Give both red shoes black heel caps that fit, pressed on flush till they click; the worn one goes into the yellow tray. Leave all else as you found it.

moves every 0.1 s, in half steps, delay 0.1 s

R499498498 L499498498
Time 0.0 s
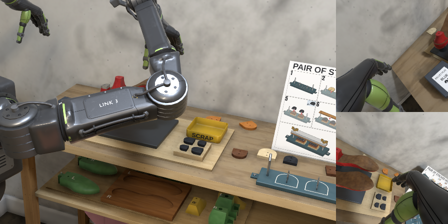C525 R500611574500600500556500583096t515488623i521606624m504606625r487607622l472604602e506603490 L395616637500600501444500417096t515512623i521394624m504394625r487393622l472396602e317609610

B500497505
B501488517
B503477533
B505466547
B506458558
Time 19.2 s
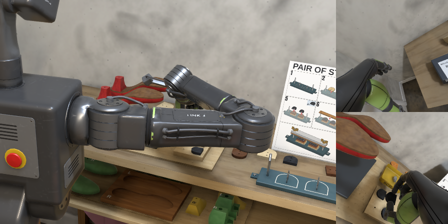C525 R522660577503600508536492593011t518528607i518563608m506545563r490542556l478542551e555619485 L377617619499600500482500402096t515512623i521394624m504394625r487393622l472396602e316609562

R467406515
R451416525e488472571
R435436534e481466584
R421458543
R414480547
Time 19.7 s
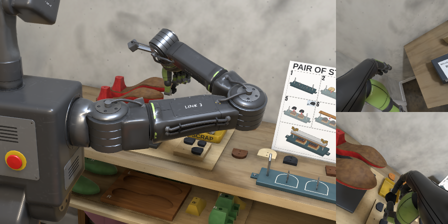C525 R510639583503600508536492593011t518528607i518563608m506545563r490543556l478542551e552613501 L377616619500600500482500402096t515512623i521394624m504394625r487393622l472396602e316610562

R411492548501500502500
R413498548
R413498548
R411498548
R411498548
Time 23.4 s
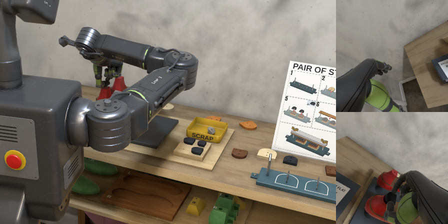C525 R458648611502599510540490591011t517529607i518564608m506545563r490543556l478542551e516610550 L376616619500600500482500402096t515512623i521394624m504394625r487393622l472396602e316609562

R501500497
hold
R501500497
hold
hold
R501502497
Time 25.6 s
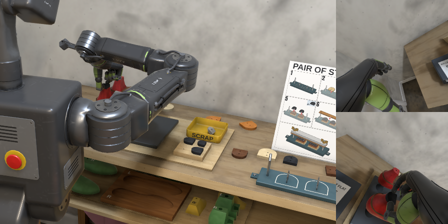C525 R458650611502600509541491591010t517529607i519564608m506545563r490543556l478542551e516611550 L376617619500600500482500402096t515512623i521394624m504394625r487393622l472396602e316610562

hold
hold
Ri502489494
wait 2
R501496497
R501500497t501508496i502492495
Rt500503499i500497499
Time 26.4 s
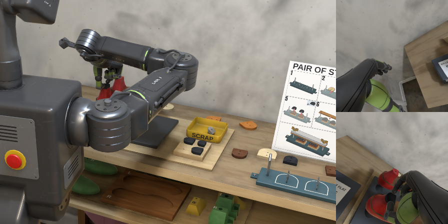C525 R458649611502599510540490591010t517529607i517564609m506545563r490543556l478542551e516611550 L376616619500600500482500402096t515512623i521394624m504394625r487393622l472396602e316609562

Rt500499500i500501500
Rt499496501i499503500
Rt499494501i499506500
Rt499494499i499507499m500499505r500498504l500498504
Rt500497499m500498507l500499503
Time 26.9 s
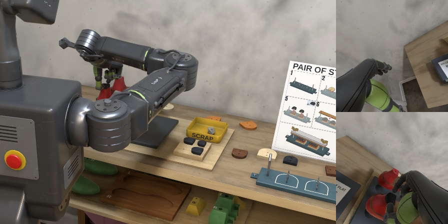C525 R458650612502599510540490591017t516524608i517568609m506545563r490543556l478542551e516611550 L376616619500600500482500402096t515512623i521394624m504394625r487393622l472396602e316609562

Rt501500499i500502499m500498508r500498507l501498506
R501496497m500500506r500500504l501499503
R503478497m500501504r500500504l500500502
R507458496r500500502l500500502
R528450489498498501500r500500502l500499502
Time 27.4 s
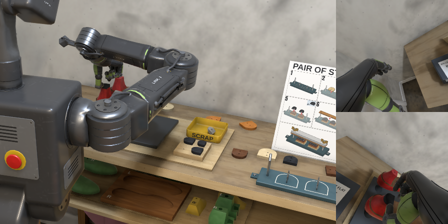C525 R458647611502599510540490591019t517523607i517571608m506543573r490541563l478540556e516610550 L376617619500600500482500402096t515512623i521394624m504394625r487393622l472396602e316609562

R553456481m500500501r500500502l501499503
R579470472498500501500
R594490465496500501500r500499501
R601498462496498501500
R601498462496498501500
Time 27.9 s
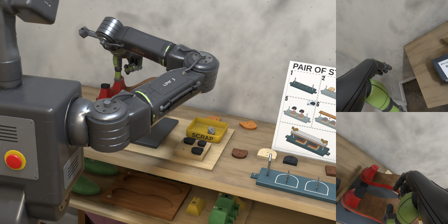C525 R476639605501600508540492591019t517523607i517571608m506544574r490541566l479539559e528607540 L376616619500600500482500402096t515512623i521394624m504394625r487393622l472396602e316609562

R602498464496498501500
R599498463494498502500
R601498462
R599498463496500499500
R601500462494498500500
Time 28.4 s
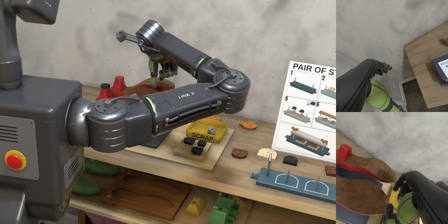C525 R504639595500600504538496592019t517523607i517571608m506544574r490540566l479539559e545610519 L376616619500600500482500402096t515512623i521394624m504394625r487393622l472396602e316610562

R598500465494498502500
R596512466496500501500
R592528465496500501500
R575552471496498501500
R558576479496498499500
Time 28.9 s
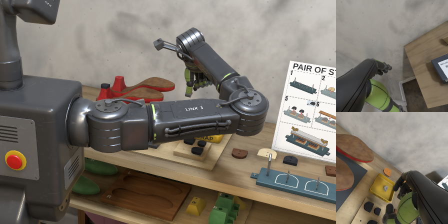C525 R530644586499600500537501593019t517523607i517571608m506544574r490540566l479539559e553615498 L377616618500600500482500402096t515512623i521394624m504394625r487393622l472396602e316610562

R535594486496500499500
R518598492498500501500
R507590496498500501500
R505576496
R503562497
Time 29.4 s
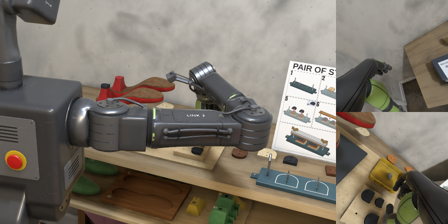C525 R537669584498600496536504593019t517523607i517571608m506544574r490540566l479539559e554620490 L377616619500600500482500402096t515512623i521394624m504394625r487393622l472396602e316610562

R503546495500500500500
R501524496e501498497
hold
R498496501
hold
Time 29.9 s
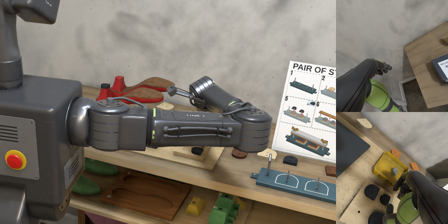C525 R538677583498600496536504593019t517523607i517571608m506544574r490540566l479539559e554621489 L377616618500600500482500402096t515512623i521394624m504394625r487393622l472396602e316609562

R499500498
R500510500
R500522500
R500528500
R499526498
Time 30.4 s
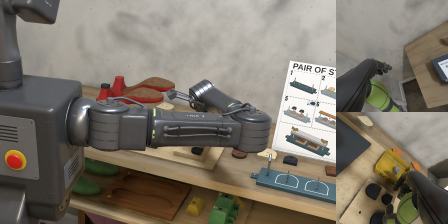C525 R538681584498600496536505593019t517523607i517571608m506544574r490540566l479539559e554622490 L377616619500600500482500402096t515512623i521394624m504394625r487393622l472396602e316609562

R499520498
R499512498
R499506498
R499502498
hold
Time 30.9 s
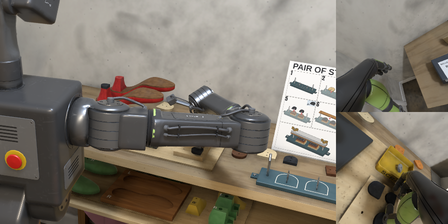C525 R538685584498600496536504593019t517523606i517571608m506544574r490540566l479539559e554623490 L377616618500600500482500402096t515512623i521394624m504394625r487393622l472396602e316609562

R499502498t501505500i501495500
hold
Ri501495500
Ri500495500
Ri500495500
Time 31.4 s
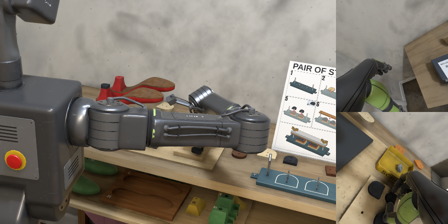C525 R538685584498600496536504593013t517527606i518566608m506544574r490540566l479539559e554623491 L377616618500600500482500402096t515512623i521394624m504394625r487393622l472396602e316609562

Rt500502500i500495500
Rt500499500i500499499
Rt500502499i501497498m500500499r500500499l500500499
Rt500505498i501495497m500500497r500500497l500500497
Rt500506498i501494497l501500497
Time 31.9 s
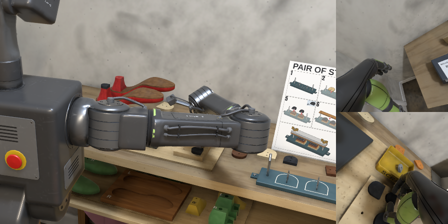C525 R538685584498600496536504593011t517527606i518563608m506544574r490540565l479539559e554623491 L377616619500600500482500402096t515512623i521394624m504394625r487393622l472396602e316609562

Ri501493497m500500497r500500497
Rm500500497r500500497l501501497
Rm500500497
Rm500500497r500500497
Rm500500497r500500497l500500498
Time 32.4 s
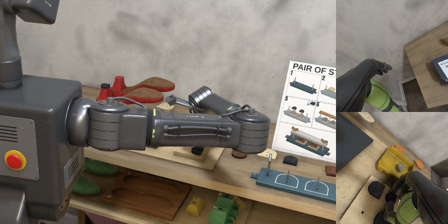C525 R538685584498600496536504593010t517529606i518564608m506544569r490540561l479540554e554623490 L377616618500600500482500402096t515512623i521394624m504394625r487393622l472396602e316609562

R499498498
R499490498m500500497r500501498l500500498
R499478498
R499460498
R499444498m500501498r499501499l500501499
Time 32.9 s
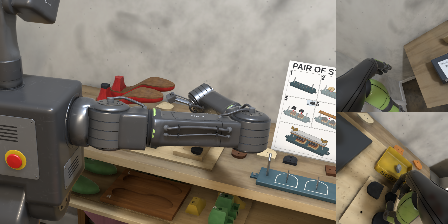C525 R538683584498600496536505593010t518529607i518564608m506544565r491541558l479540552e554623490 L377616619499600500482500402096t515512623i521394624m504394625r487393622l472396602e316609562

R496430499
R492418501
R488410502r500501499l500501499
R485402505
R482396508
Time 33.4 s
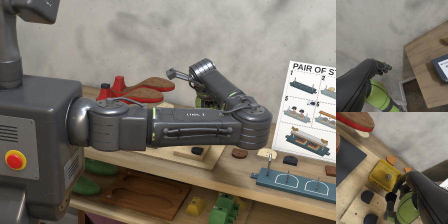C525 R537662584498600496537504593010t518529607i518564608m506545563r490542557l478541551e554620490 L377616618500600500482500402096t515512623i521394624m504394625r487393622l472396602e316609562

R475402513e493470536
R458412526e490468552
R443428538e482476573
R430452550e475482584
R422474557e469478584
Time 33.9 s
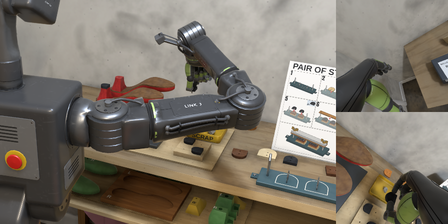C525 R526639592498600496536504593010t518529607i518564608m506545563r490542556l478541551e552613503 L377616618500600500482500402096t515512623i521394624m504394625r487393622l472396602e316609562

R421490560
R419496561
R419498561
R417500561500498500500
R420500562
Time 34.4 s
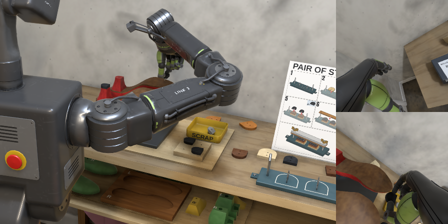C525 R504637608499600495536505593010t518529607i518564608m506545563r490542556l478541551e541608525 L377616619500600500482500402096t515512623i521394624m504394625r487393622l472396602e316609562

R420500562
R419498561
R419498561
R424498557
R430502550
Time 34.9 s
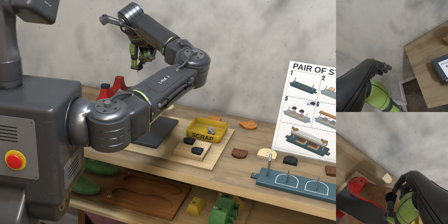C525 R482638626499600495536505593010t518529607i518564608m506545563r490542556l478541551e523606544 L376616619500600500482500402096t515512623i521394624m504394625r487393622l472396602e316609562

R439506539
R451512529
R464514518
R476514510
R489508504
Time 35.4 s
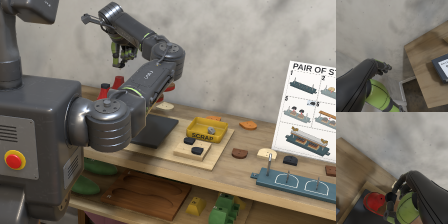C525 R468640635499600495536505593010t518529607i518564608m506545563r490542556l478541551e507606554 L376617619500600500482500402096t515512623i521394624m504394625r487393622l472396602e316609562

hold
hold
hold
hold
R501506497501500502500
R503514495501498504500
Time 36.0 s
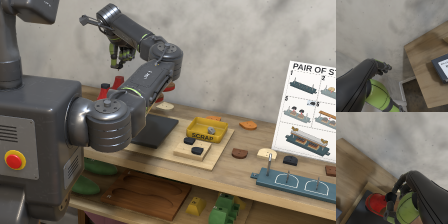C525 R467641636499600496536504593010t518529607i518564608m506545563r490542556l478541551e506606554 L376616619500600500482500402096t515512623i521394624m504394625r487393622l472396602e316609562

R503516495502496506500
R501514497502496506500
R501512497
R503508497
R504506499
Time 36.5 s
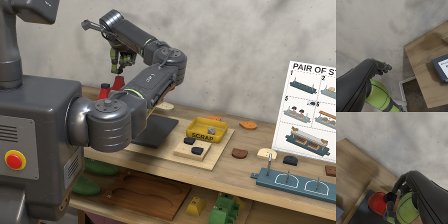C525 R467646635495600497533505594010t518529607i518564608m506545563r490542556l478541551e508609554 L376616619500600500482500402096t515512623i521394624m504394625r487393622l472396602e316609562

R506506500
R504504499
R503504497
hold
hold
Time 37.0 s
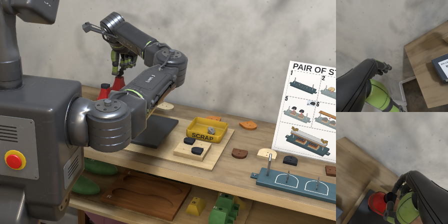C525 R467648636495600497533505594010t518529607i518564608m506545563r490542556l478541551e509610553 L376616619500600500482500402096t515512623i521394624m504394625r487393622l472396602e316609562

hold
Rt500507496i502489495r500501500
R499500498t500509495i502488494
Rt500511495i503486494
R501500497
R501500497
Ri501486493
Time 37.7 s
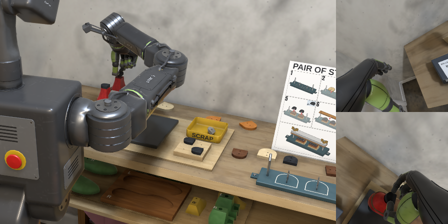C525 R467648636495600497533505594010t517529607i519564609m506545563r490543556l478541551e509610554 L376616619500600500482500402096t515512623i521394624m504394625r487393622l472396602e316609562

hold
hold
R501502497500506500500
R503504497500510500500
R503508497
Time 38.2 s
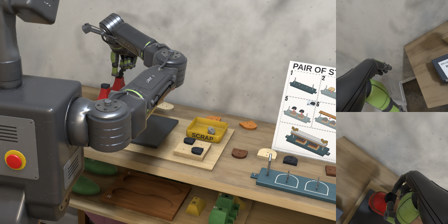C525 R467649636495600497536505593010t517529607i517564609m506545563r490543556l478541551e508610554 L376616619500600500482500402096t515512623i521394624m504394625r487393622l472396602e316609562

R501512497
R501516497
R501520497500502500500
R501522497
R501524497
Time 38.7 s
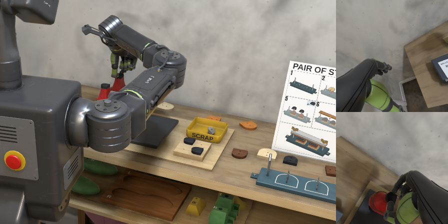C525 R467650636495600498538504592010t517529606i517564608m506545563r490543556l478541551e508611554 L376616618500600501482501402096t515512623i521394624m504394625r487393622l472396602e316609562

hold
R501522497
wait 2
R501514497
R501504497
R501498497
R501492497
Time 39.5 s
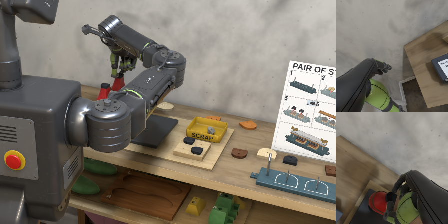C525 R467650636495600497538504592010t517529606i517564609m506545563r490543556l478541551e508611554 L376617619500600500482500402096t515512623i521394624m504394625r487393622l472396602e316610562

R501488497t501510496i502487494
R501484496t501510495
hold
hold
hold
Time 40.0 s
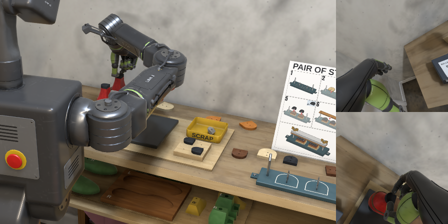C525 R467649636495600497538505592010t517529607i517563609m506545563r490543556l478541551e508610554 L376617619500600500482500402096t515512623i521394624m504394625r487393622l472396602e316609562

R501492496
R501496497t501508496i502490495
R501498497t500503499i500497499
Rt500499500i500501500
Rt500496501i500503500
Rt499494500i499506499
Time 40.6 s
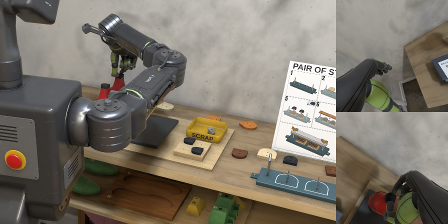C525 R467649636495600497538504592011t517528607i517564610m506545563r490543556l478541551e508610554 L376616619500600500482500402096t515512623i521394624m504394625r487393622l472396602e316609562

Ri499508499m500499505r500499502l500499503
Rt500497499i500505499m500498507r500498506
Ri500502499m500499509r500499504l501498506
R501496497t500500499m500500506l500499503
R501480496m500501504r500498504
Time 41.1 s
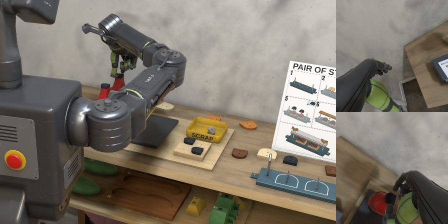C525 R467649636495600497538505592019t517523607i517571608m506543571r490541561l479540555e508610554 L376616619500600500482500402096t515512623i521394624m504394625r487393622l472396602e316609562

R501458496t499496500i499505500l500500502
R503440491t498488508i498512509
R503428484t498486511m500500501r500500502
R506424468i499509508l500500502
R510426453t498495504r500501501
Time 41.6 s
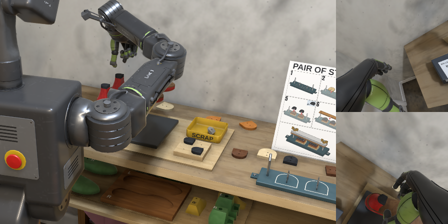C525 R467635634495600497538504592037t515511615i515583616m506544574r490539565l478539558e508604553 L376616619500600500482500402096t515512623i521394624m504394625r487393622l472396602e316609562

R510436448t499499501
R510450453t501500500l501500501
R506460462
R506472475
R504486486
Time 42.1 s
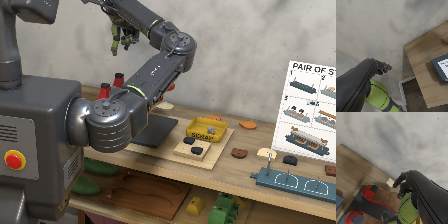C525 R469621622495600498538504592041t515508617i515585618m506544574r490540566l479539560e514597548 L376616619500600500482500402096t515512623i521394624m504394625r487393622l472396602e316609562

hold
R501498497
hold
hold
hold
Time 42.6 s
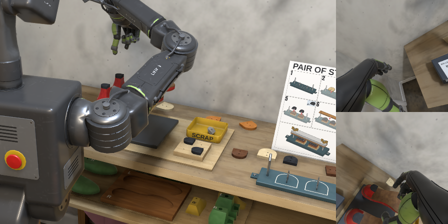C525 R469620621495600497538505592041t515508617i515585618m506544574r490540566l479539560e514596548 L376617619500600500482500402096t515512623i521394624m504394625r487393622l472396602e316609562

hold
hold
hold
hold
hold
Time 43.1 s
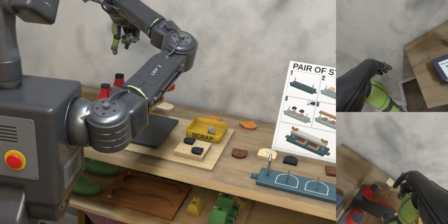C525 R469620621495600497538505592041t515508617i515585618m506544574r490540566l479539560e514596548 L376616619500600500482500402096t515512623i521394624m504394625r487393622l472396602e316609562

done
